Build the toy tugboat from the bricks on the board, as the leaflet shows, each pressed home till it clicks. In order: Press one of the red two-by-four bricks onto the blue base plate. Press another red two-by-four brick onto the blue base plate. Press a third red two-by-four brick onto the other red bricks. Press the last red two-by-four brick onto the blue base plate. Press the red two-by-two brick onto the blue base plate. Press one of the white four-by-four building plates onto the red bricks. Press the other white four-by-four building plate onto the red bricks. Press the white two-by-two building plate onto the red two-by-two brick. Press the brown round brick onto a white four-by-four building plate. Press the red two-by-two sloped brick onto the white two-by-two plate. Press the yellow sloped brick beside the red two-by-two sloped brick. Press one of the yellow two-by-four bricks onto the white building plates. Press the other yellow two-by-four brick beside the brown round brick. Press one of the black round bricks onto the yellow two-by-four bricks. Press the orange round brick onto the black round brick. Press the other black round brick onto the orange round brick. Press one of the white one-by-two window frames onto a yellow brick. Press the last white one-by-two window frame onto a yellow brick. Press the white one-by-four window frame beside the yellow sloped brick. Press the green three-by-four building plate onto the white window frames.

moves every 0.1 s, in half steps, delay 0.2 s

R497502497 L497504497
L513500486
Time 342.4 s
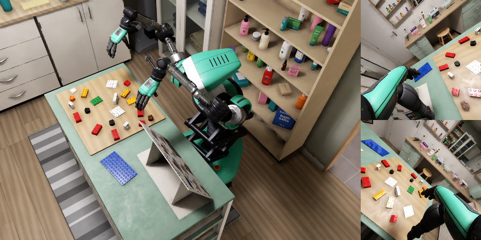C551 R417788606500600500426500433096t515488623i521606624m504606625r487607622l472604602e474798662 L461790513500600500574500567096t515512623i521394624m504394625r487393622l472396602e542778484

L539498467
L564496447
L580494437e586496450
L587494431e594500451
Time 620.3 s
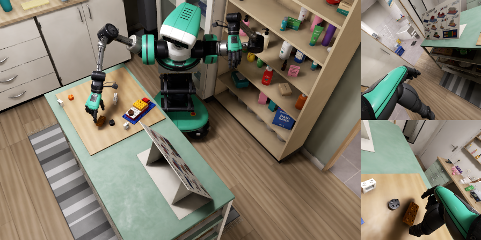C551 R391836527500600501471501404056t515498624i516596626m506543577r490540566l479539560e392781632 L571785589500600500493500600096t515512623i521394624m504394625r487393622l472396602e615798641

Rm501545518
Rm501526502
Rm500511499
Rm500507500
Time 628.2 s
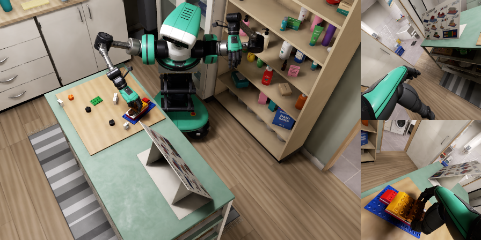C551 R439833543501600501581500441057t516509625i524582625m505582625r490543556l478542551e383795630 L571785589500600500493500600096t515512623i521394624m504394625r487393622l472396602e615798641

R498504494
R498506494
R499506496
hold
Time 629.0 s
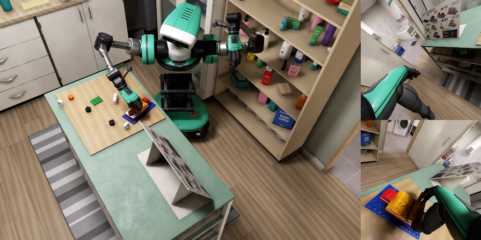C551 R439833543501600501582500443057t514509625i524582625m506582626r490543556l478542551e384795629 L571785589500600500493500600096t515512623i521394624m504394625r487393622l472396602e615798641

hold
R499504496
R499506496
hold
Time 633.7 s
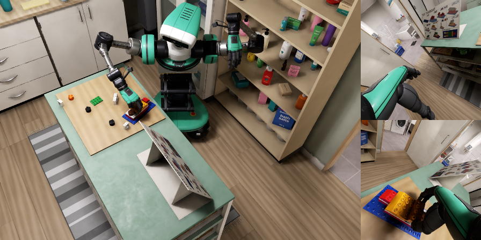C551 R439834543501600502580500440057t515509625i524582625m506582625r490543556l478542551e384794629 L571785589500600500493500600096t515512623i521394624m504394625r487393622l472396602e615798641

hold
R499504496
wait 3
R498510494
R498518494
R497520497
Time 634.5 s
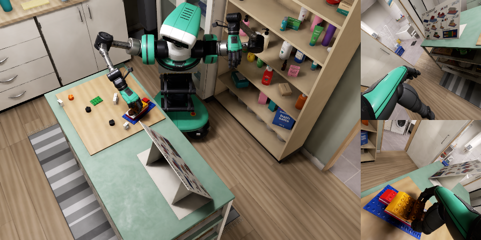C551 R439834543501600501580500440057t515509625i524582625m506582625r490543556l478542551e384794629 L571785589500600500493500600096t515512623i521394624m504394625r487393622l472396602e615798641

R497518497
hold
R499508496
R498508494500498500500
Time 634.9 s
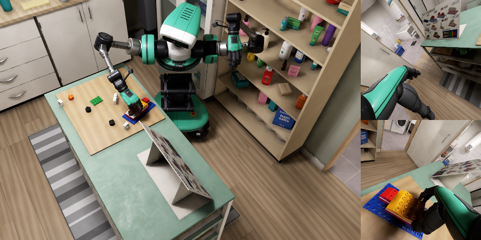C551 R439837543501600501580500440057t515509625i524582625m506582625r490543556l478542551e383795629 L571785589500600500493500600096t515512623i521394624m504394625r487393622l472396602e615798641

hold
hold
R496506495500502500500
R496506493
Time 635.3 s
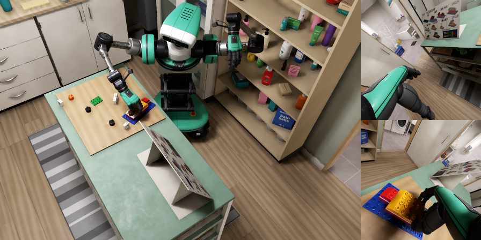C551 R439837543501600501580500440057t515509625i524582625m506582625r490543556l478542551e383795629 L571785589500600500493500600096t515512623i521394624m504394625r487393622l472396602e615798641

hold
R498506494
R499508496
R498510499
R497518497
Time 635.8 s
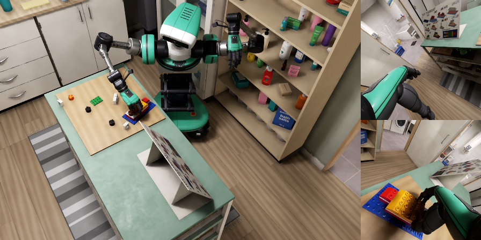C551 R439837542501600501580500440057t515509625i524582625m506582625r490543556l478542551e383795629 L571785589500600500493500600096t515512623i521394624m504394625r487393622l472396602e615798641

R496528495502500499500t503535493m499482496
R496536495
R496540495
R496536495
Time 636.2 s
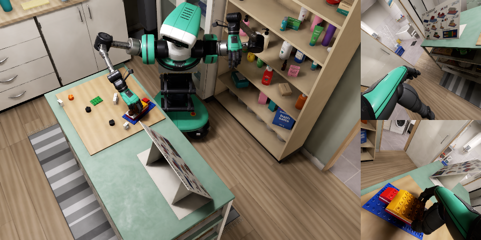C551 R439838543501600500580499440057t514509624i524582625m506581625r490543556l478542551e383795629 L571785589500600500493500600096t515512623i521394624m504394625r487393622l472396602e615797641

R495536495
hold
R495536495504500501500
hold
hold
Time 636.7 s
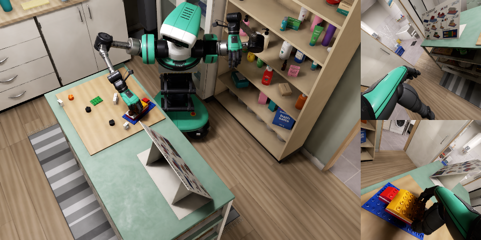C551 R439839543501600499579499439057t514508624i524581625m506581625r490543556l478542551e383796629 L572785589500600500493501600096t515512623i521394624m504394625r487393622l472396602e615798641

R495518495t502519499i499492500m500491499
R495504495t501500500i500500501m500499500
R496502495t500499500i500501500m500501500
Rt500499500i500501500m500501500
R497500497t499499500i500502499m500502500
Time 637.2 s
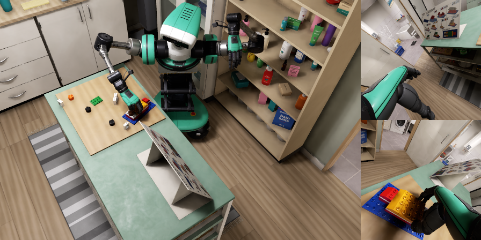C551 R439838542501600501580500440060t514507624i524582626m506582625r490543556l478542551e383796629 L572785589500600500493500600096t515512623i521394624m504394625r487393622l472396602e615798641

R495494495t499498500i500502500m500502500
R486472495500502500500t500495500i500507500m500508500r500500503l500499503
R472454497500508500500t501497500m500506500r500499504
R434466502500530500500r500498507l501498506
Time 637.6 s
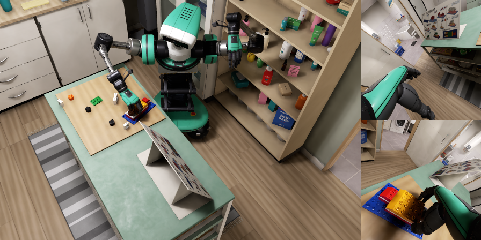C551 R438837542501600501579500439065t514505624i524585625m506585625r490543556l478542551e383795629 L571785589500600500493500600096t515512623i521394624m504394625r487393622l472396602e615798641

R395488504500550500500t501501500
R377504505502556499500r500500503l500500503e470514566
R373510506502558501500r500500502l500500502
R375510505501558502500m501500500r500500502l500500502
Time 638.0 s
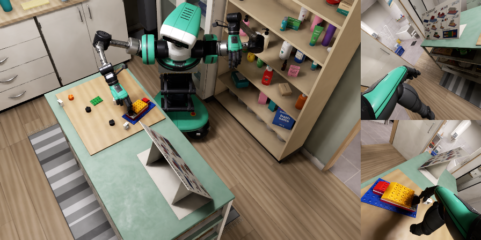C551 R422830544501600500561499421073t515503624i524590625m506590625r490541563l479539557e379797636 L571785589500600500493500600096t515512623i521394624m504394625r487393622l472396602e615798641

R374512503501556502500
R372512504501556502500r500500502
R374512503501556504500e491516536
R382514501501554504500e498498532
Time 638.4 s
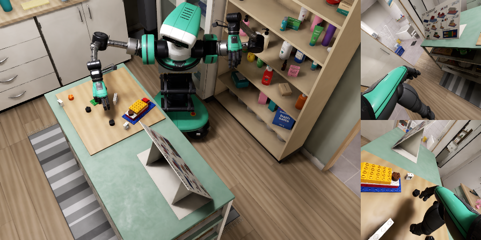C551 R395832546501600500523500403072t515503624i524590625m507590625r490541565l478540559e373805647 L571785589500600500493500600096t515512623i521394624m504394625r487393622l472396602e615797641

R393518502502550501500e500490531
R427528499502534501500
R462536498501514502500
R484528496501504502500
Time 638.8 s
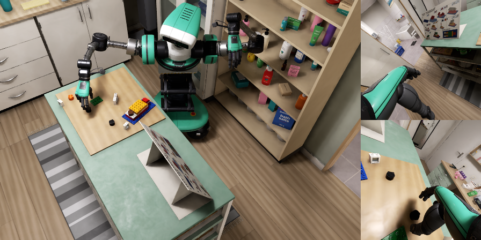C551 R372835548501600500486500401072t515503624i524590625m507590625r490541566l478540559e371810651 L571785589500600500493500600096t515512623i521394624m504394625r487393622l472396602e615798641

hold
hold
hold
hold
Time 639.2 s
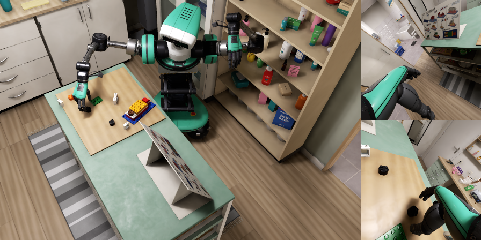C551 R370839548500600500482500402072t515503624i524590625m507590625r490541566l478540559e371812652 L571785589500600500493500600096t515512623i521394624m504394625r487393622l472396602e615798641

R497520490t500503500i500497500m500497500
R499538490500498500500t500509500i500492500m500491500
R500542492t500512500i500488500m500488500
R498534492t500512500i500488500m500489500
R498520494t500504500i500498500m500498500r500500499
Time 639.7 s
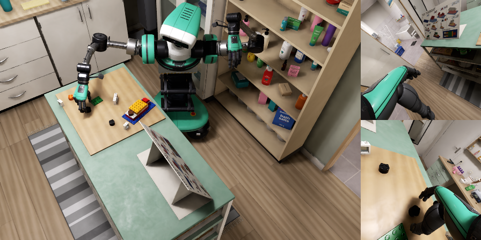C551 R370842548500600500482500402069t515505624i524589625m507588625r490541566l478540559e371812653 L571785589500600500493500600096t515512623i521394624m504394625r487393622l472396602e615798641

R496508495t501514498i499494499m499494499r500500498l501500498
Rt500501500i500498500m500498500r500499500l500499500
Rt500505500i500495500m500496500
Rt500496501i501500501m500500501r500500501
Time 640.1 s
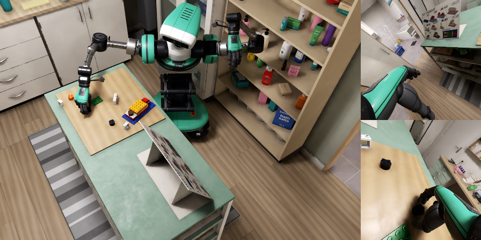C551 R370847548500600500483500401045t515518624i523578625m506578625r490541565l479540559e371812653 L571785589500600500493500600096t515512623i521394624m504394625r487393622l472396602e615798641

Rt500498500
Ri500501500
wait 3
Rt500505500i500495500m500495500
hold
Ri500495500m500495500
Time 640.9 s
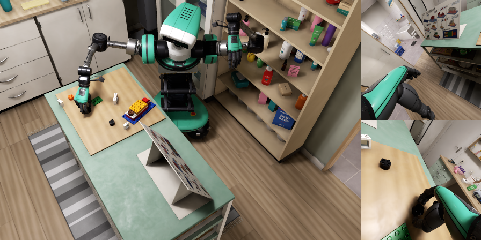C551 R370847548500600500483500401042t515518624i524575625m506575625r490540566l478539559e371812653 L571785589500600500493500600096t515512623i521394624m504394625r487393622l472396602e615798641

R496500493t500504500i500495500m500495500
Ri500495500m500495500
R498502494t500503500i500495500m500495500
Rt500499500i500499500m500494500
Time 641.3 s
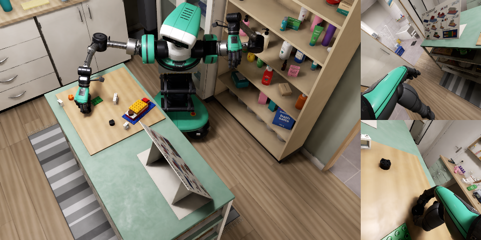C551 R370847548500600500483500401030t515524624i524569626m506569625r490540566l478539559e371813653 L571785589500600500493500600096t515512623i521394624m504394625r487393622l472396602e615798641

Rt500505499i500497499m500498499
Rt501514497i499494498m500495497r500500498l501501498
Rt501518496i499492498m500495497r500500497l501501497
Rm500494497
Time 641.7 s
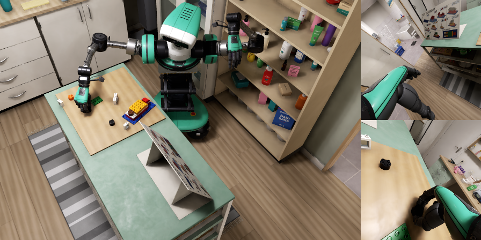C551 R370847548500600500483500401027t515524624i524566625m506565626r490540566l478539559e371813653 L571785589500600500493500600096t515512623i521394624m504394625r487393622l472396602e615798641

Ri499491498m500493498r500500497l501500498
Rt502516496r500500497l501500498
Rm500492497l500500498
Rt502517495r500500497l500500498
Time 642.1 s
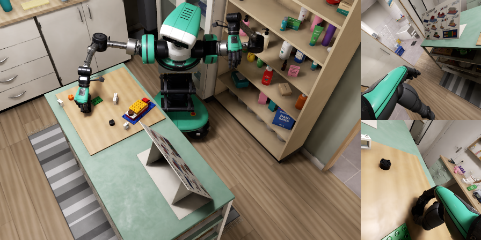C551 R370847548500600500483500401025t515526624i524566625m506565625r490540562l479539556e371813653 L571785589500600500493500600096t515512623i521394624m504394625r487393622l472396602e615798641

Rt502518495i498491497l500500498
Rr500501497l500501498
R496488495t502519495i498490497m499492497l500501498
R498460492m499491497r500501498
R508438492500496500500l500501499
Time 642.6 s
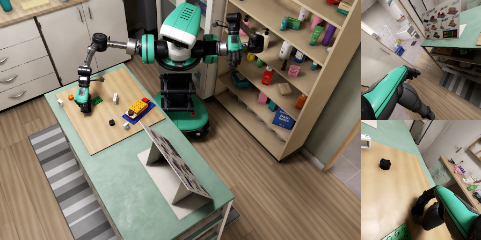C551 R370847548500600500483500401024t515526624i524566625m507565625r490540559l479540553e371813653 L571785589500600500493500600096t515512623i521394624m504394625r487393622l472396602e615798641

R526430491500490500500t502520494i499489497r499501499e508470498
R555440489500476500500l500501499
R588462488500458500500
R606480487502448499500t502522493i498488496m500490496r500501499
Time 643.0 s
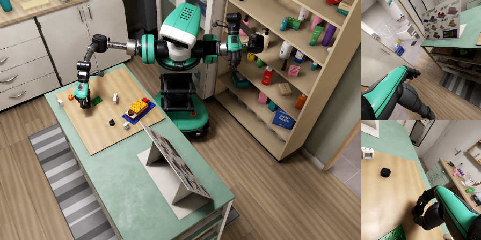C551 R372835548500600500486500401024t515526624i524565625m506565625r490541557l478541551e371812651 L571785589501600500493500600096t515512623i521394624m504394625r487393622l472396602e615798641

R613488488502446499500
R615492487499446498500r500501499
R615492489499446498500
R613492490499446498500
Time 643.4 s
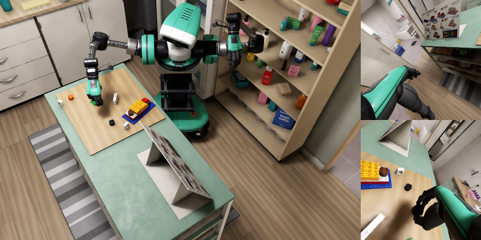C551 R394829546499600501520501402024t515526624i524565625m506565625r490542556l478542551e373805647 L571785589501600500493500600096t515512623i521394624m504394625r487393622l472396602e615798641

R615494489501444498500
R611494488501446496500
R607494489499450496500
R585502491499460496500
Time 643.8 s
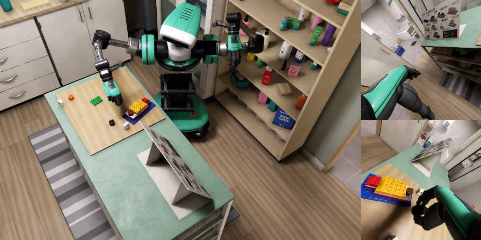C551 R416827545499600500553501415024t515526624i524565625m506565625r490543556l478542551e379797639 L571785589501600500493500600096t515512623i521394624m504394625r487393622l472396602e615798641

R552518494499474498500
R523522494499488498500
R505512495499496498500
hold
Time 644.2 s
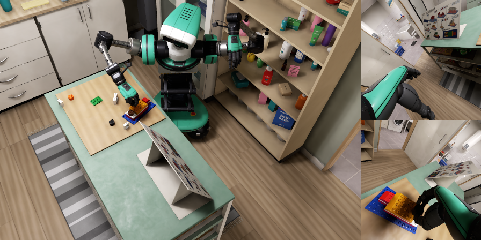C551 R438827543499600500579501439024t515526624i524565625m506565625r490543556l478542551e384793630 L572785589500600500493500600096t515512623i521394624m504394625r487393622l472396602e615798641

hold
hold
hold
R496518495501502498500
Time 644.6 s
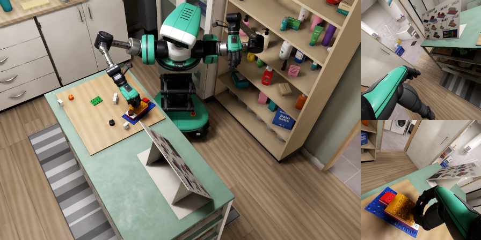C551 R439828543500600500580500440024t515526624i524565625m506565625r490543556l478542551e384793630 L571785589500600500493500600096t515512623i521394624m504394625r487393622l472396602e615798641

R496528493501504496500
R496526493
R496518495
R497514497
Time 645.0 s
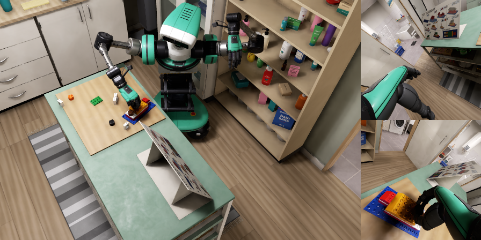C551 R438831543502600500579499439024t515526624i524565625m506565625r490543556l478542551e383794630 L571785589500600500493500600096t515512623i521394624m504394625r487393622l472396602e615798641

R499512496
hold
hold
hold
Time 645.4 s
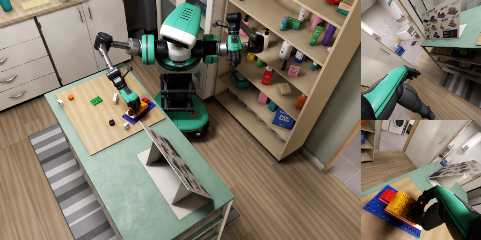C551 R438833543502600500579499439024t515526624i524565625m506565625r490543556l478542551e383795630 L571785589500600500493500600096t515512623i521394624m504394625r487393622l472396602e615798641

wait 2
R499506496
R501506496500498500500
R499506496
R497506497
R496508495
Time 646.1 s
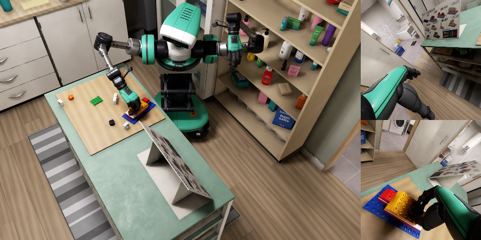C551 R438833543501600500579499439024t515526624i524565625m506565625r490543556l478542551e383795630 L571785589500600500493500600096t515512623i521394624m504394625r487393622l472396602e615798641

R496510493
R498514494
R498518494
R498524494
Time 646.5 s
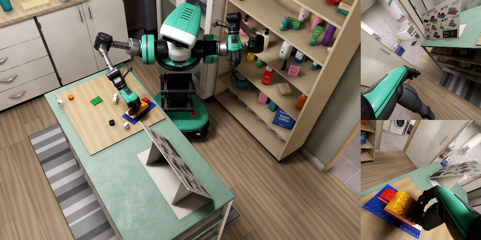C551 R438834543502600499579498439024t515526624i524565625m506564625r490543556l478542551e383795630 L571785589500600500493500600096t515512623i521394624m504394625r487393622l472396602e615798641

R498526494
R499522496
R496522495
R496522495e506484507
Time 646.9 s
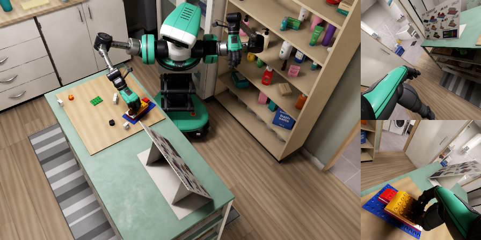C551 R439835543502600499579498439024t515526624i524565625m506564625r490543556l478542551e382796630 L571785589500600500493500600096t515512623i521394624m504394625r487393622l472396602e615798641

hold
hold
hold
R496512495t502512498i499494499m500495499
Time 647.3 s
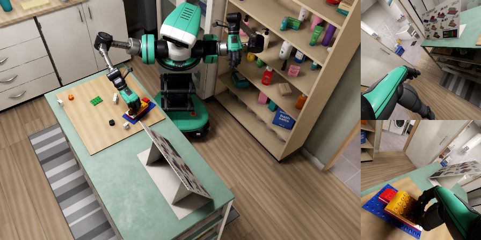C551 R439835543502600499579498439024t515526624i524565625m506564625r490543556l478542551e383795630 L572785589500600500493500600096t515512623i521394624m504394625r487393622l472396602e615798641

R496502495t499500500i500499500m500499500
R498502494t500499500i500501500m500501500
Rt500499500i500501500m500501500
R497500497t500499500i500502500m500502500
R497494497t500498500i500503500m500503500
